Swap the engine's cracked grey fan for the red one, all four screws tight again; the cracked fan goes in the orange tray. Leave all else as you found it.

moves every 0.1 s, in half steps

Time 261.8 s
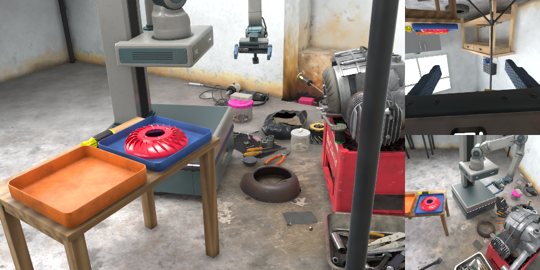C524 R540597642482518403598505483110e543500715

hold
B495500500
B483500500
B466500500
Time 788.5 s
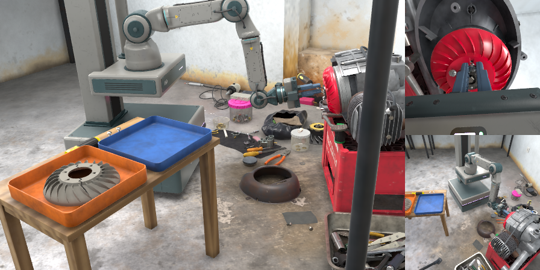C524 R605629642597481486482402503012e528555667

R500500500
hold
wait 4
R502500501548492494500
R504502501594484487500
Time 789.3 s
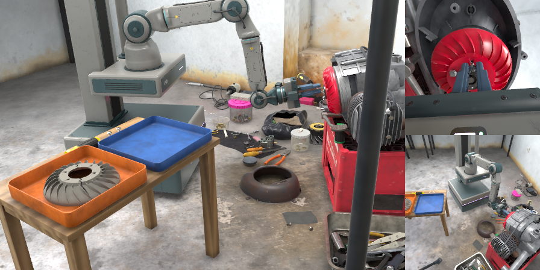C524 R605629642597482486481402493012e528555666

R503500500622478483500
R504502501624476480500
R504500501626476481500
R504500501626478481500
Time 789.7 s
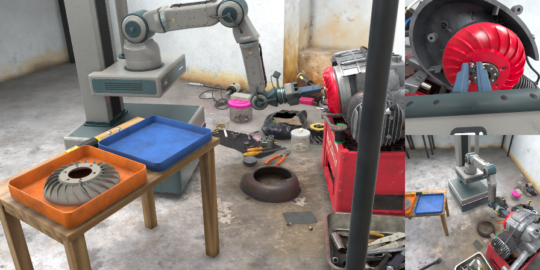C524 R605630642597482486478444420012e523555650

R503498502626476481500
R505498504626476481500
R505498504624476480500e460528421
R505498504624476480500
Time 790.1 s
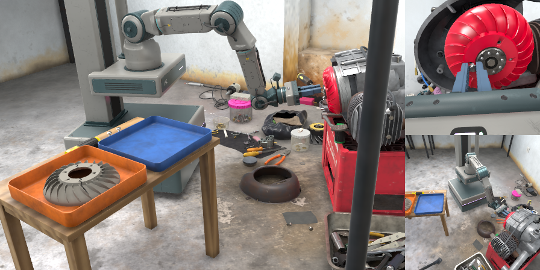C524 R605630642597482485491528404012e517559634

R503496502624476480500
R503494502626476481500
R503494502626476481500
R504494501624476480500
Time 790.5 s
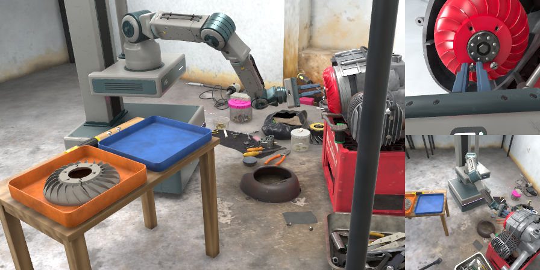C524 R605630642597483485510591460012e508567621

R504494501624476480500
R503496500624476480500
R500496500624476480500
R497494500624478480500
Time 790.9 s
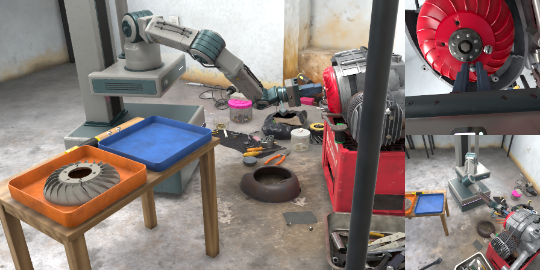C524 R606630642597482486522587545012e498578611

R498494499624478480500
R497494498622478480500
R497494498603482484500
R497492498579486486500
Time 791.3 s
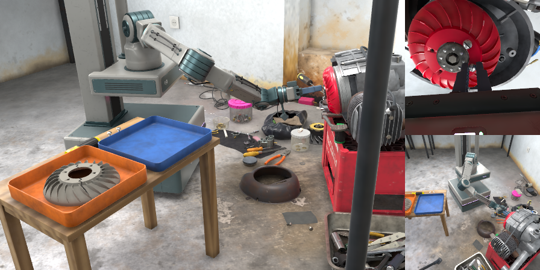C524 R606630642598483486518530594012e489591606

R497492498545492492500
hold
R496492495502502497500
hold
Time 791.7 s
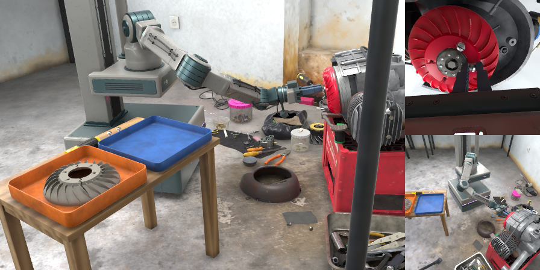C524 R606630642598483487514502599012e486595606

hold
R495494496
R492494497
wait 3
R494496498451510505510
R494498501403520511509
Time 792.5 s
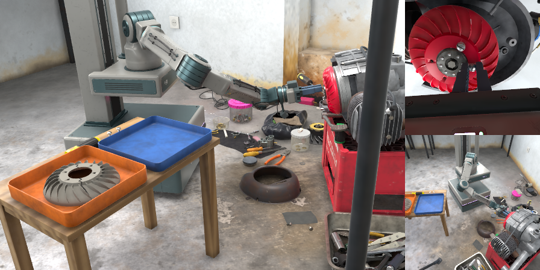C524 R606630642598483486516511598017e487593606

R495500504374524516500
R499504504372524517500
R499500502375522517500
R500500503377522518500
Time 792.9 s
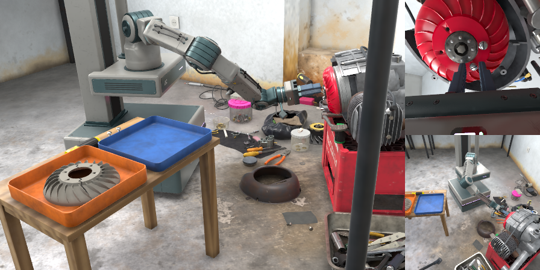C524 R605630642597482486523583550021e497580610

R500500503377524518500
R500500503375524517500
R500500500375524517500
R500498500376524520500
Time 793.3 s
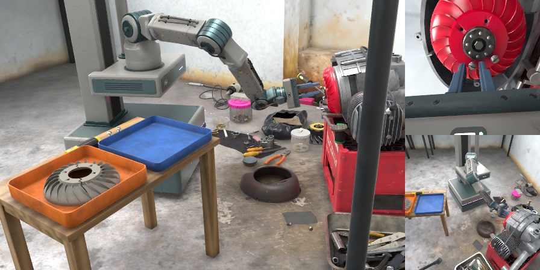C524 R605630643597481486513593465021e507568619

R500500500376524520500
R498500499377524518500
R500502497375524517500
R501500498375524517500
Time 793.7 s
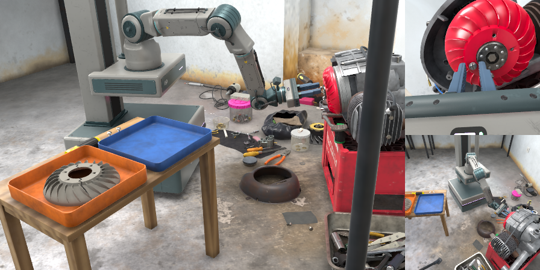C524 R605629643597482486493534406021e516559632

R502500501377524518500
R500498500377524518500
R500500500376524520500
R500500500376524520500
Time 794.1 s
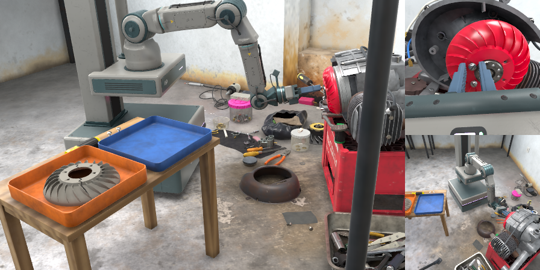C524 R605629643597482486479449417021e523555648

R500502500377524518500
R500502500380522518500
R501502498397520516500
R502500501422516513500e510504549
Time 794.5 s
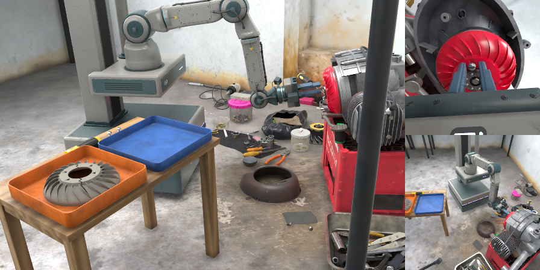C524 R605629643597482487480403484021e527554665

R500500500457510507500
R500500500483504502500
hold
hold
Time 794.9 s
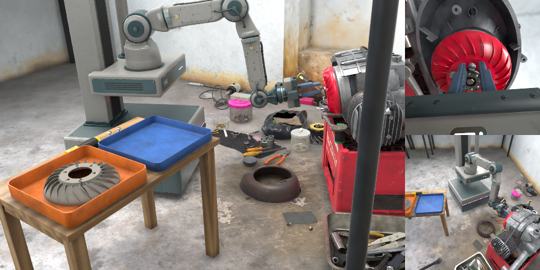C524 R605629643597482486482402504021e528555668

hold
R501500498549492492488
R503500500595482485500
R504498498622478480500
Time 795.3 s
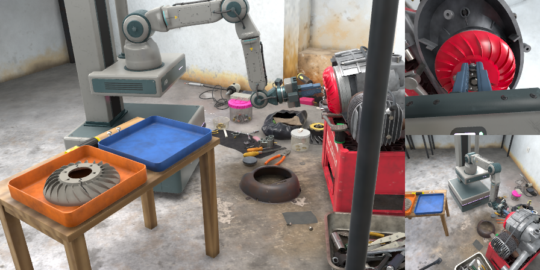C524 R605629643597482486479406473012e527555662

R503498500623478482500
R503498500625478483500
R503498500624478480496
R503498500624478480500
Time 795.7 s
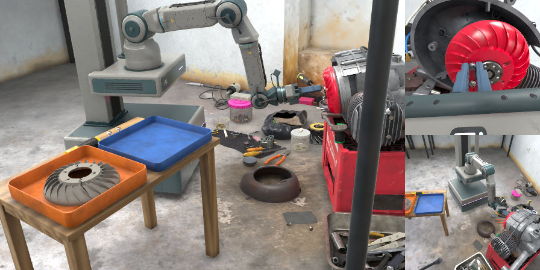C524 R605629642597482486480462410012e522555646

R503498500624478480500
R503498500623476482500e460526421
R503498500623476482500
R503498500623478482500
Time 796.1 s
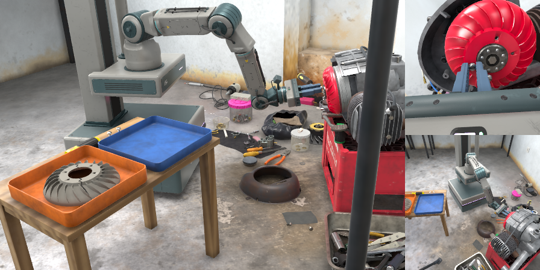C524 R605629642597482486496545411012e515560631

R503498500625478483500
R503498500625478483500
R503498500623478482500
R503498500623478482500
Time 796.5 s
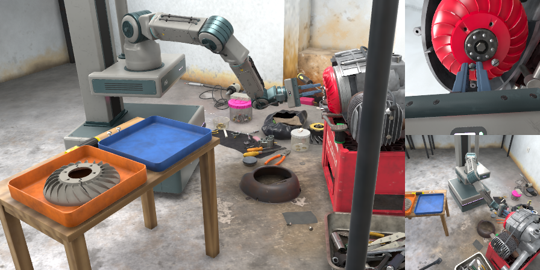C524 R605630642597482486512593466012e506569618

R503498500624478480500
R503498500624478480500
R503498500623478482500
R503498500623476482500
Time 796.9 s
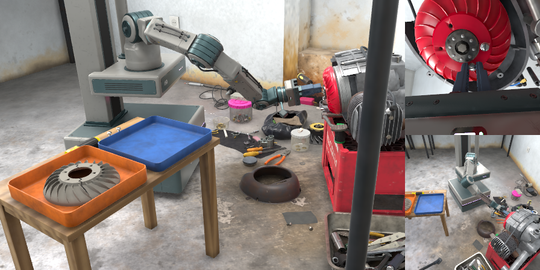C524 R605630642597482486523578559012e496581610

R504498498620476482500
R502498497603480484500
R502498497580486489500
R502498497545492494500
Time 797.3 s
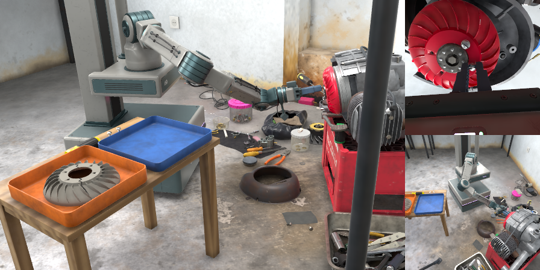C524 R605630642597482486517517597012e488593606

hold
R503498500503500500500
hold
hold
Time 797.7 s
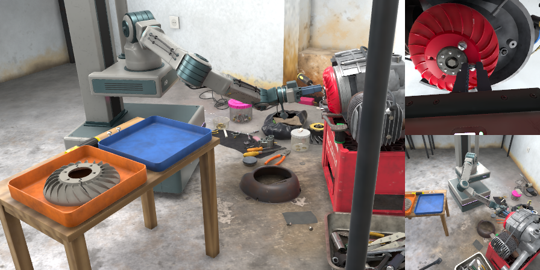C524 R605630642597482486516509598012e487594606

R503498500452510506510
R500498500406518513509
R500498503378522517500
R498502503377524518500
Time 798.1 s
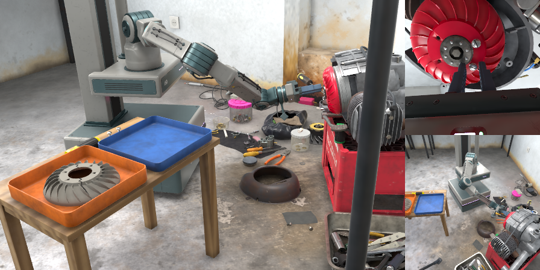C524 R605630642597482486523566572021e493586608

R500500503378524517500
R499500502378524517500
R500500500377522518500
R500500500378524520500
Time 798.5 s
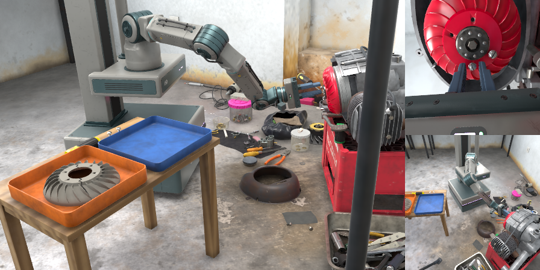C524 R605630642597482486518598493021e503573615

R500500500378524520500
R499502502378524517500
R500500500377522518500
R502500501378524520500
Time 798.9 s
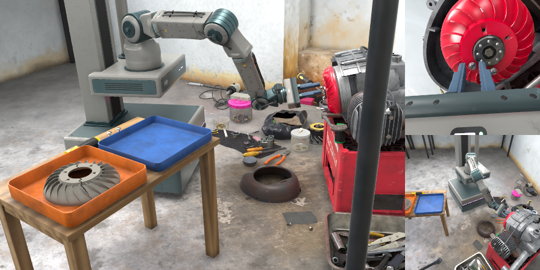C524 R605629642597482486500560420021e512563626

R500498500380524518500
R500500500378522517500
R500500500377522518500
R502500501377524518500
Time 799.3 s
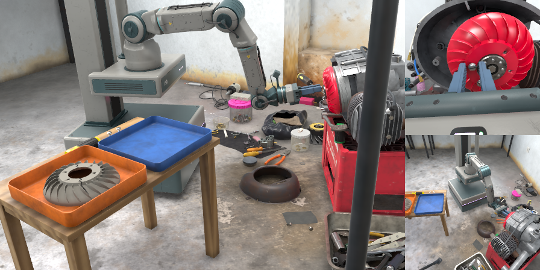C524 R605629643597482487483478404021e520556640

R500500500380524518500
R501502498380524518500
R500500500377524518500
R502500501380522518500e521500577
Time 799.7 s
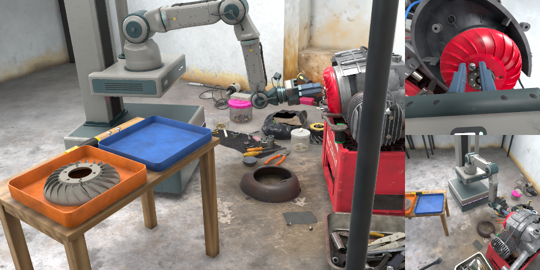C524 R605629643597482486477418448021e525554657

R500500500399520516500
R501502498423516511500
R500500500455510506500
R500500500482504504500
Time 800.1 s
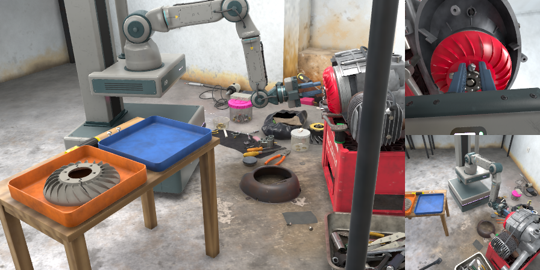C524 R606628643597481486482402504021e528555668

hold
hold
R501502498549492492488
R501502498598482485500
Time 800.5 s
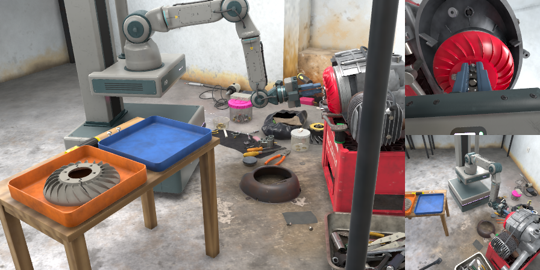C524 R606629643597482486480403484012e528555666

R501500498624478480500
R503500500626478481500
R503500500626478481497
R503500500626476481497e467512411
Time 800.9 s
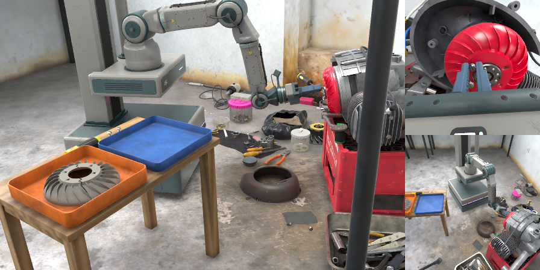C524 R606629643597481486478453414011e523555650

R503500500626476481500
R503500500626476481500
R503502500625478483500
R503500500625478483500
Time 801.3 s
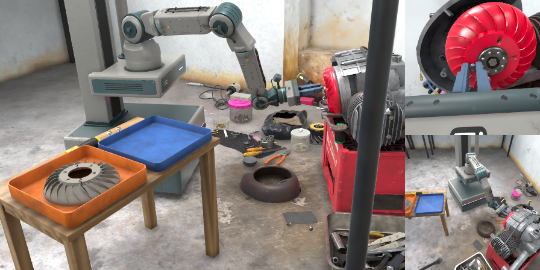C524 R606629642597482486493537407011e516559634

R502500501626476481500
R502500501626476481500
R502500501626476481500
R502500501625476483500
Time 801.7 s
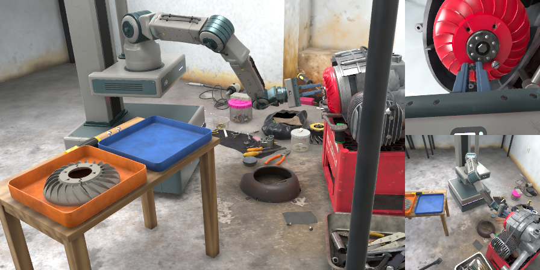C524 R606630642597482486513594469011e508567621

R502500501625476483500
R502500501623476482500
R502500501623478482500
R503500500623478482500
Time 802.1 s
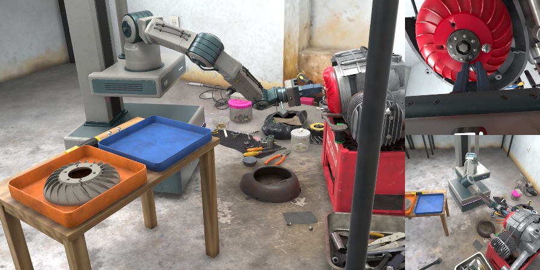C524 R606630642597482485523581553011e498579611

R501498498625476483500
R501498498620476482500
R501498498602480486500
R501498498578486487500
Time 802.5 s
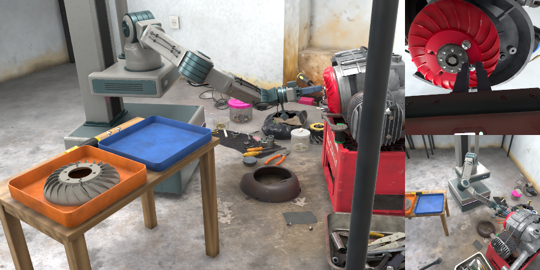C524 R606630642597482486517518597011e489592607

R501498498546492493500
hold
hold
hold
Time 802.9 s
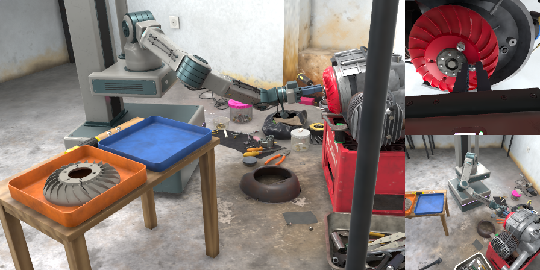C524 R606630642597482486515503599011e486596606

R500498500451510508510
R500498500403520514500
R500498500375524517500
R499502502375524517500
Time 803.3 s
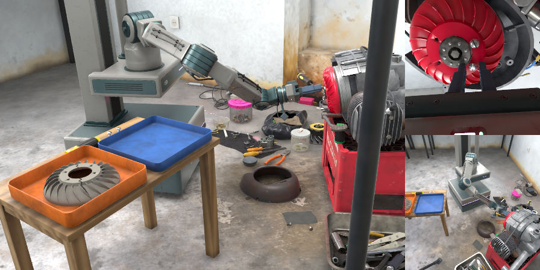C524 R606630642597482486523562575021e492587608

R499500502375522517500
R499502502377524518500
R500500500377524518500
R500500503377524518500
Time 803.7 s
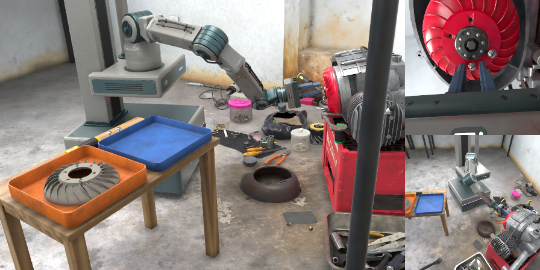C524 R605630642597482486518598497021e502574614

R500500500377524518500
R500502500377524518500
R500500500376524520500
R502498501376524520500
